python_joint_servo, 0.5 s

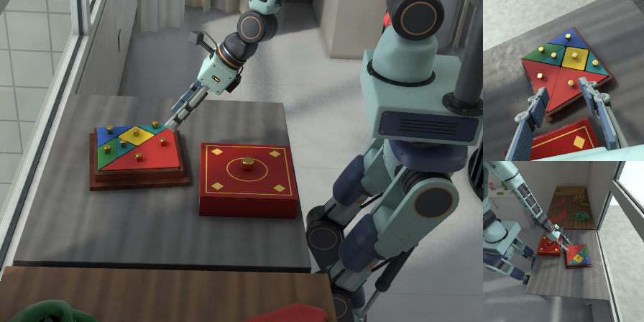R joints 0 31 14 135 38 -25 154, 515 65 140, 57 -4 -82, -7 -100 0, 58. Torso joints 390. Camera 366 1418 943, 0 -83 -56, -100 -5 7
arm.servo_j([-0.003, 0.541, 0.244, 2.357, 0.662, -0.437, 2.692])
arm.gripper.move(0.058)
torso.move(0.390)

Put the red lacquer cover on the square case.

arm.servo_j([-0.360, 0.512, 0.308, 2.476, 1.322, -0.688, 2.768])
